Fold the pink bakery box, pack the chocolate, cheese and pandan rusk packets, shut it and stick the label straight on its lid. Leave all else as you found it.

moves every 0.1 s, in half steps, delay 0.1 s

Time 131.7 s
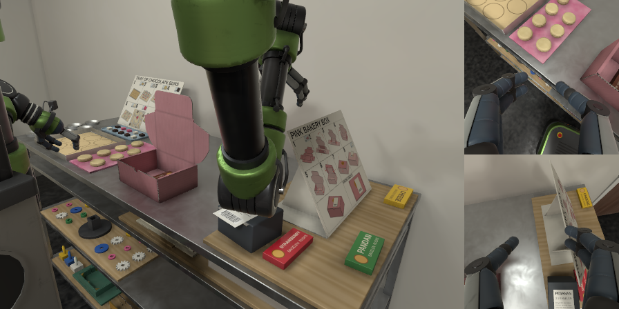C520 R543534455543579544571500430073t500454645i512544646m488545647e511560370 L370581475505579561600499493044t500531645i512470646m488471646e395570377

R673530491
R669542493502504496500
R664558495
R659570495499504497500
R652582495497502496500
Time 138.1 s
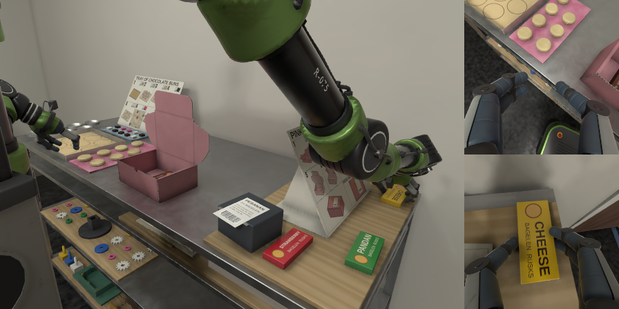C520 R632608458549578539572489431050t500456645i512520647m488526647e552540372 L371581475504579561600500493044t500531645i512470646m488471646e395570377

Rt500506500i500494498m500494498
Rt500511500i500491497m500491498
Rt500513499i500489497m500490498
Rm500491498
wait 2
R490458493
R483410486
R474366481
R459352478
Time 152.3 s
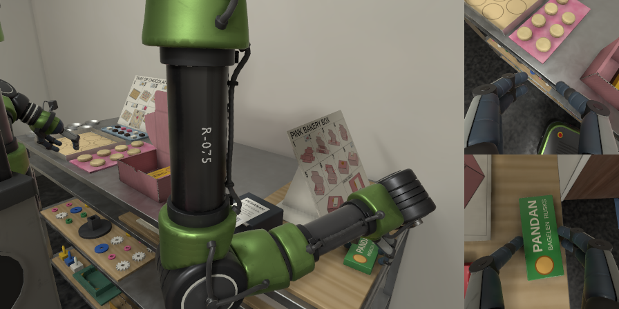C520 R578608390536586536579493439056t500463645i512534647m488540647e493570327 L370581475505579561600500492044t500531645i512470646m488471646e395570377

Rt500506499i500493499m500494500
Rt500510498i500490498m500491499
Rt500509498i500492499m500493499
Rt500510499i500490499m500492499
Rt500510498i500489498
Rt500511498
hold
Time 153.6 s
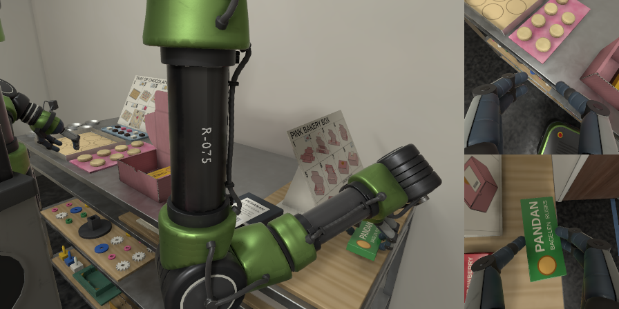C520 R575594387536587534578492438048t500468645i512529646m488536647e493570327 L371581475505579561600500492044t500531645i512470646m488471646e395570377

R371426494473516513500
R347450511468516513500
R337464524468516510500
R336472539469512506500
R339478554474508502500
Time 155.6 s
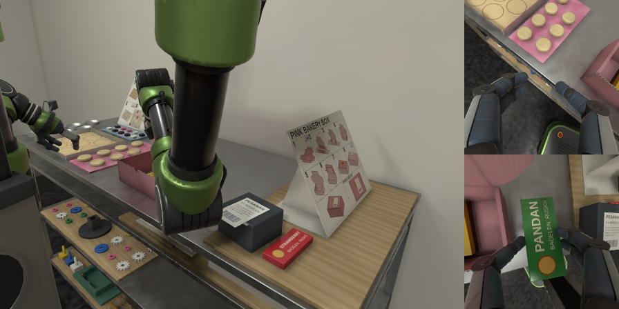C520 R465581450544589507570470435048t500467645i512529646m488536647e484563361 L370581475505579561600500492044t500531645i512470646m488471646e395570377

R380506622533496506500
R378504621536498508500
R385502613537498511500
R416500580529498509500
R454500543
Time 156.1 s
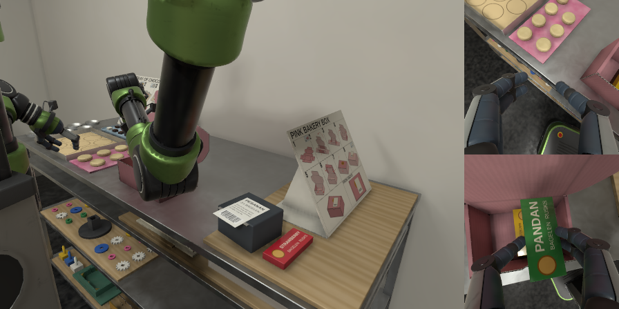C520 R441582475541587527572487431048t500467645i512529646m488536647e473555374 L370581475505579561600500492044t500531645i512470646m488471646e395570377

hold
hold
hold
R501498498502500501500
hold
hold
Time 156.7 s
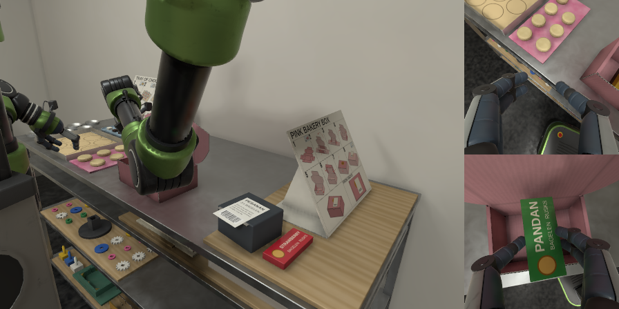C520 R437582479539586532572492431048t500468645i512529646m488536647e470553376 L370581475505579561600500492044t500531645i512470646m488471646e395570377

R506518506500502491500
R509540512500504484500
R510562515498504483500
R509572512499504486500
R506572506
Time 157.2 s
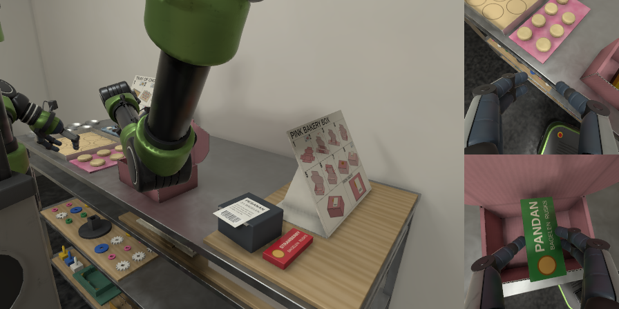C520 R438587480545584531570488430048t500468645i512529646m488536647e469552377 L370581475505579561600500492044t500531645i512470646m488471646e395570377

R504566502
R501552498
R499538497
R500522496
hold
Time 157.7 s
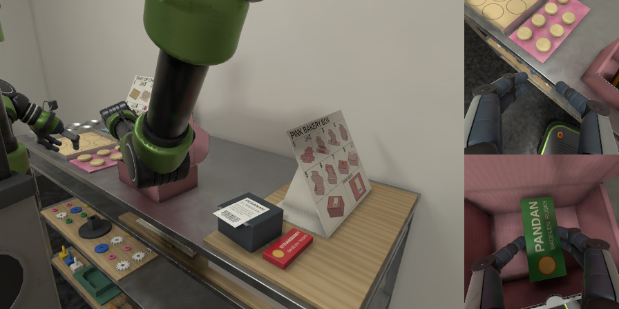C520 R439600482549582530569485429048t500468645i512529646m488536647e468551378 L370581475505579561600500492044t500531645i512470646m488471646e395570377

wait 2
Rt500507500i500494499m500493499
Rt500502500i500498500m500497500
R501500498t500499500i500501500m500501500
Rt500498500i500502500m500502500
Rt500497500i500504500m500503500
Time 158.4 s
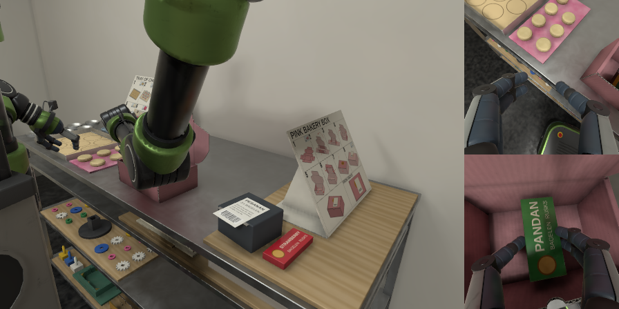C520 R439602481548582530569485429049t500466645i512529647m488537647e469551378 L370581475505579561600500492044t500531645i512470646m488471646e395570377

Rt500496500i500505500m500504500
Rt500490500i500516500m500509500
Ri500517500m500507500
Ri500510500m500502500
Ri500502500
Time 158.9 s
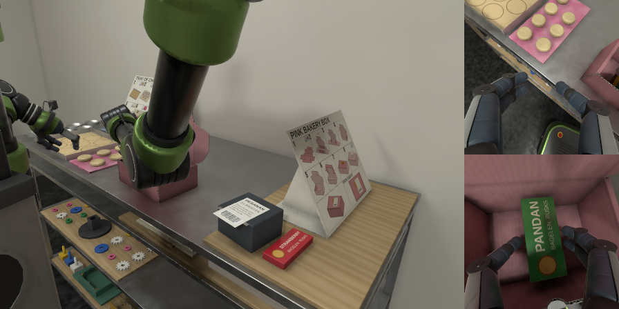C520 R439602481548582530569485429069t500458645i512542647m488545647e468551378 L370581475505579561600500492044t500531645i512470646m488471646e395570377

hold
Ri500498500
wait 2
R502454496t500509501i500492500m500492500
R498412495t500513501i500488500m500489500
R491380484t500512500i500488500m500488499
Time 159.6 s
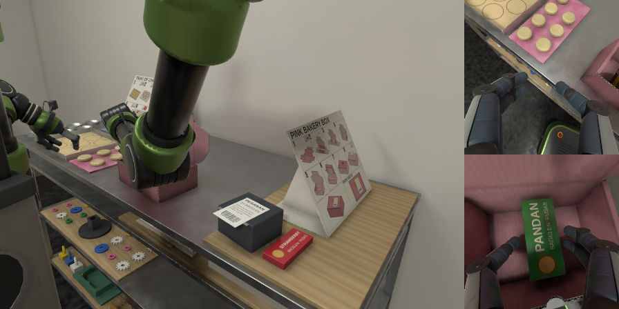C520 R439599481548582530569485429064t500460646i512541647m488540647e469551378 L370581475505579561600500492044t500531645i512470646m488471646e395570377

R482380474t500502499i500498499m500498499
R484412475t500506498i500495499m500494499
R489450483t500501500i500499500m500499500
Rt500506500i500495500m500496500
Rt500508499i500493499m500494499
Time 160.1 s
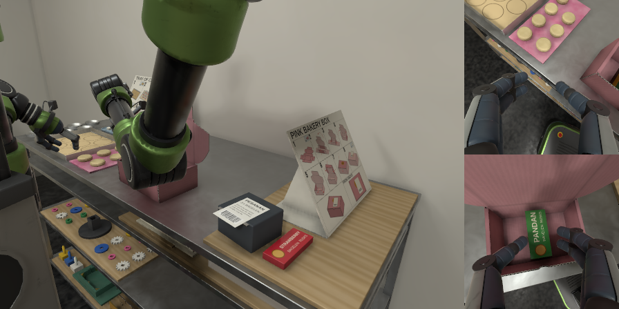C520 R436581478548582530569485430045t500469645i512532646m488531646e467551378 L370581475505579561600500492044t500531645i512470646m488471646e395570377

Rt500501500i500499500m500499500
Rt500496501
R501496498t500495501i500502501m500502501 L502494496
R501484498e499484502 L502484496e500486500
R501468498e499468502 L501468498e500470500
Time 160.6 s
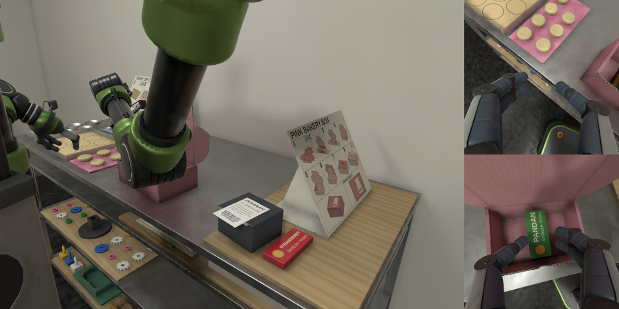C520 R436580478548582530569485429043t500470645i512530646m488530646e467551378 L370580475505579561600500492044t500531645i512470646m488471646e395570377

R501450498e499452502 L501452498e500454500
R502438496e499444502 L499436497e498446504
R502432496e498442504 L500430496e498444504
R502434496e499442502 L499434497e498444504
R501440498e499442502 L501442498e499444502
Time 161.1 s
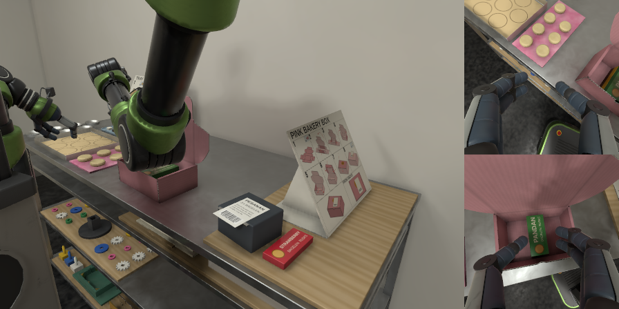C520 R436569478548582530569485429044t500469645i512530647m488530647e467542378 L370570475505579561600500492044t500531645i512470646m488471646e395562377

R501442498e499442502 L501442498e500444500
R501442498e499442502 L501442498e500444500
R502442496e499444502 L502442496e500444500
R502444496e500444500 L502444496e500444500
R502446496e500444500 L502446496e501444498
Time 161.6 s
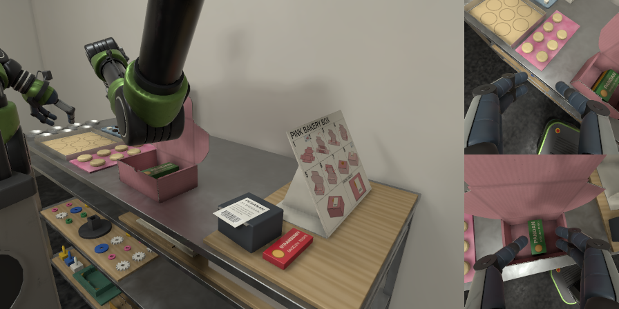C520 R436558478548582530569485429044t500469645i512530647m488530647e467530378 L370558475505579561600500492044t500531645i512470646m488471646e395550378

R502454496e500444500 L501452498e502444496
R501466498e500456500 L501466498e502456496
hold
hold
hold
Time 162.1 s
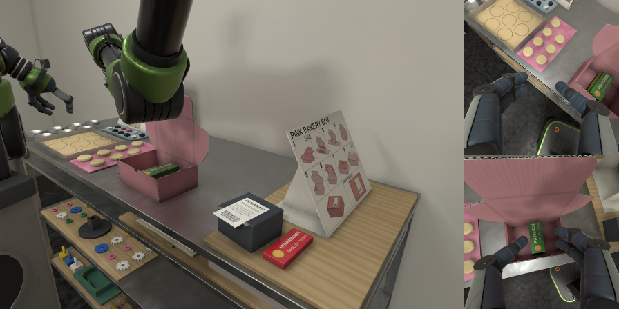C520 R436550478548582530569485429044t500469645i512530647m488530647e467521378 L370551475505579561600500492044t500531645i512470646m488471646e395540377

hold
B500501499
B498506497
R500498496 B496512493
B495520489
B493527486
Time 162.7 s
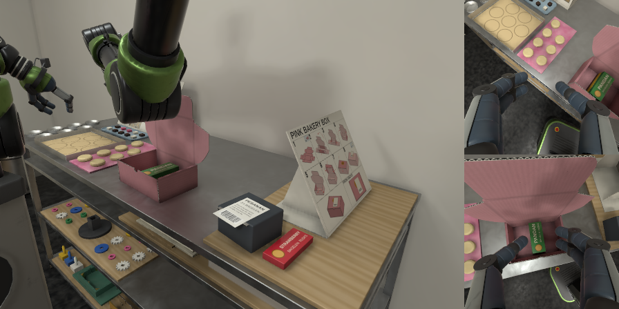C520 R435550479549582529568485428044t500469645i512530647m488530647e465521378 L370551477506579561600500491044t500531645i512470646m488471646e393540378

B491534483
B490539479
B489545476
B487549473
B486553471
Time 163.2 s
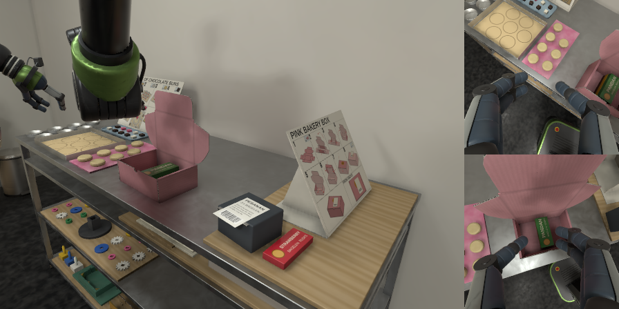C520 R425550482551582526563485424044t500469645i512530647m488530647e449521379 L359551486510579561599500484044t500531645i512470646m488471646e378540384

B486557469
B485560468
B485562467
B484562467
B484562467
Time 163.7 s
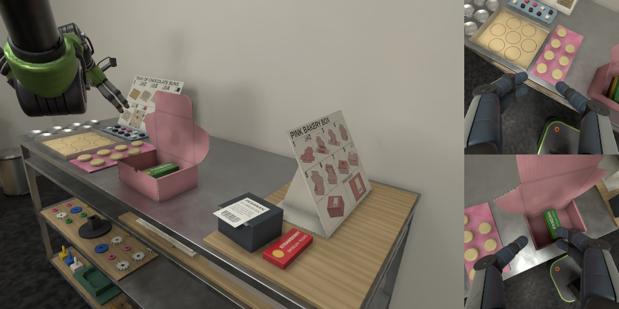C520 R410550490553582519553485417044t500469645i512530647m488530647e423521384 L346551501517579559596500472044t500531645i512470646m488471646e353540398

B485562467
B486561467
B486558469
L501498498 B486554471
B487550473
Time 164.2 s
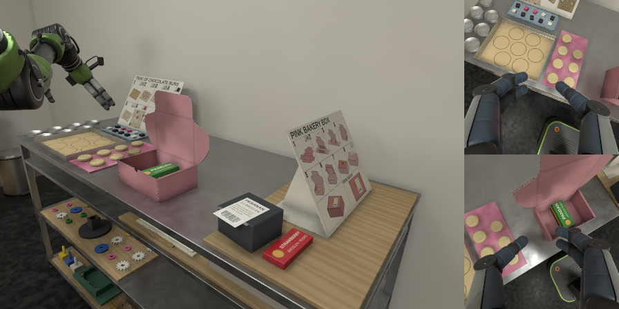C520 R397550499555582513543485411044t500469645i512530647m488530647e397521393 L334551518524579556592500461044t500531645i512470646m488471646e329540414

B488546475
B489541478
B491535481
B493528484
B494521488
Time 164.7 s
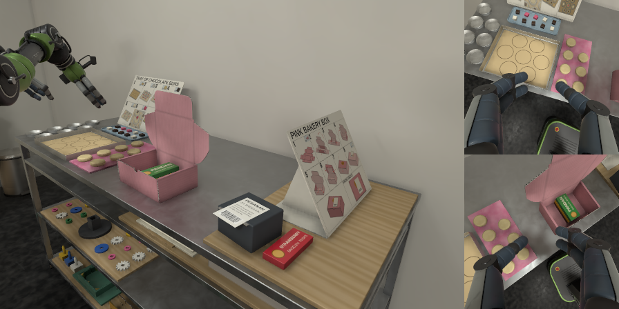C520 R388550506556582508535485408044t500469645i512530647m488530647e378521401 L327551530529579554588499453044t500531645i512470646m488471646e312540428

B496514492
B498508496
hold
hold
hold
